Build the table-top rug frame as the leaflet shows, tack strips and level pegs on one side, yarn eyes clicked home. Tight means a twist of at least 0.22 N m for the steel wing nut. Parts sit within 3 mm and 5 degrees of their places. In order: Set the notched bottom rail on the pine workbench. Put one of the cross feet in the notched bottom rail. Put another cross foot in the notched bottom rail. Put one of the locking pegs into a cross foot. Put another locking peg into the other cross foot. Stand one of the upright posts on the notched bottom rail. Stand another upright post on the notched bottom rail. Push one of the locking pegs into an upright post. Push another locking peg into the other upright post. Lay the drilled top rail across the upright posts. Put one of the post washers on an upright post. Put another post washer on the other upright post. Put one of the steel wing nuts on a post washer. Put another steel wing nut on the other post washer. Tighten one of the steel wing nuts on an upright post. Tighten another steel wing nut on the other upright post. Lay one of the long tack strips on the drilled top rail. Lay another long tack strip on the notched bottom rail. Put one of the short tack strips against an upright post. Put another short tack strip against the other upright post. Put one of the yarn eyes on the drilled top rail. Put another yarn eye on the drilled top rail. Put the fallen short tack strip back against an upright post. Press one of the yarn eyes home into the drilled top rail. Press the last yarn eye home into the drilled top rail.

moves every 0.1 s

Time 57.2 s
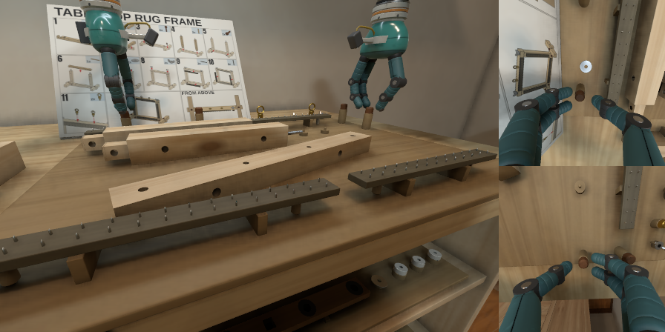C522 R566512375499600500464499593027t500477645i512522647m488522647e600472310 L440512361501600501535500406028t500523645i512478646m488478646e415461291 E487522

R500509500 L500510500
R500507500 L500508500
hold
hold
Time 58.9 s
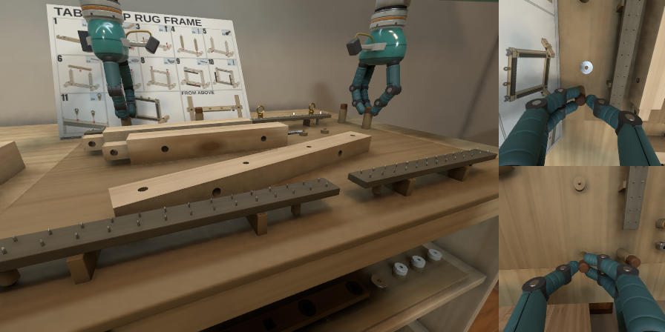C522 R566514375499600501464499593006t500488645i512511646m488511646e600473309 L440514361501600501535500406009t500514646i512489647m488487647e414462291 E487522

Rm500492497 Lt500491497i500504498m500506498
R500500500t500510496
R500499500 L500499500
R500496500 L500497500i500505499m500506498
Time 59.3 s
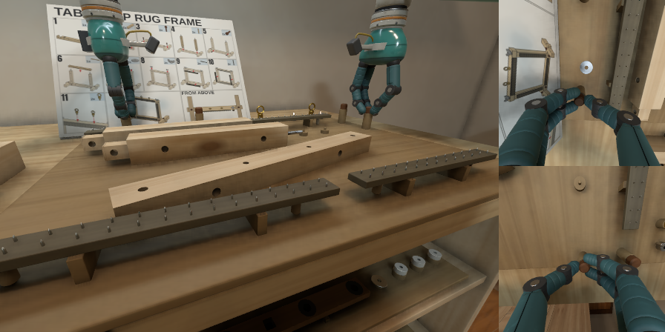C522 R566514374499600500464499593005t500489645i512510646m488511646e600473309 L440514361501600501535500406006t500511645i512489646m488488646e414462291 E487522

R500491500t500508497i500494498m500493497 L500491500
R500484500 L500485500
R500479500e500484501 L500481500e502487500
R500476500e500478501 L500480500e502485500
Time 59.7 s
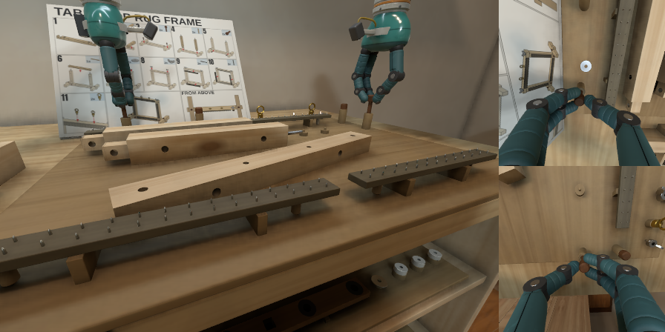C522 R566507375499600501464499593005t500489645i512511646m488511646e600469310 L440507361501600501535500406005t500511645i512490646m488488646e415459291 E487522

R498473495e502476500 L499475496
R493469485e507474496 L498469490
R485471473e512474492 L497471478500499500500
R479480462500499500500e516481488 L494480463
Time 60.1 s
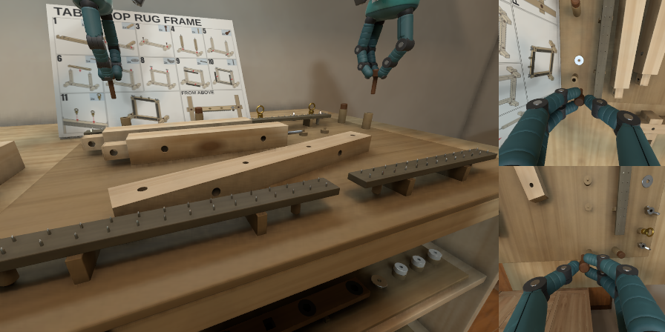C522 R562494366499600501463499593005t500489645i512511646m488511646e603458308 L439495354501600501536501407005t500511645i512490646m488488646e410453288 E487522

R475486455t500509496i500493497e515488488 L492488452
R472487453499499501500t500510496m500492497e513487489 L492489447t500493496i500505497m500508497
R473488454499499501500e509486491 L492490446499499500500t500492496i500506497e460492468
R478490460e505491494 L492491445t500491496m500509497e465489468
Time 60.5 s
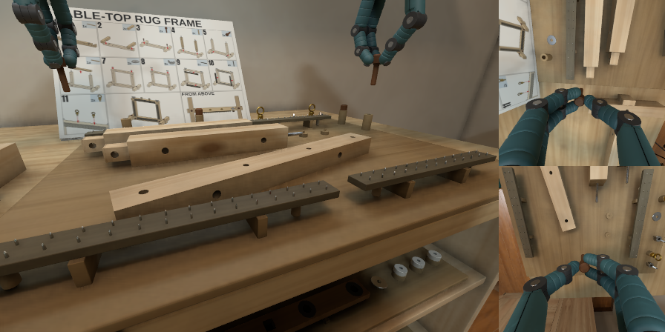C522 R552490348499600501462499592005t500489645i512510646m488511646e608453303 L436492334500600502536501407005t500511645i512491646m488488646e391451276 E487522

R484492472 L493489449e471490469
R492497487 L494492458e479493475
L496494470499499500500
R500500500499499500500 L499498485
